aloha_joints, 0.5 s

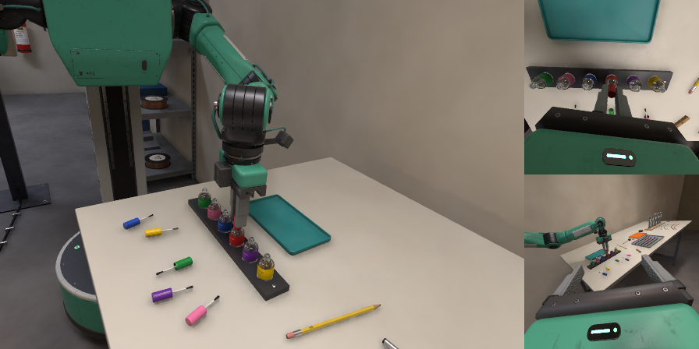R joints -4 36 30 121 -72 67 -46, 492 -359 268, 60 80 -7, 80 -60 1, 110. L joints 65 9 -51 55 -131 101 119, 752 108 71, 0 0 -100, 100 -7 0, 14. Torso joints 623. Camera 1200 -126 411, -76 47 -44, 49 87 9
[1.132, 0.160, -0.893, 0.969, -2.281, 1.756, 2.085, 0.13, -0.063, 0.631, 0.527, 2.114, -1.255, 1.175, -0.802, 1.00, 0.623]

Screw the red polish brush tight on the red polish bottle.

[1.183, 0.194, -1.024, 0.966, -2.154, 1.702, 1.058, 0.09, -0.065, 0.629, 0.528, 2.113, -1.255, 1.176, -0.805, 1.00, 0.624]
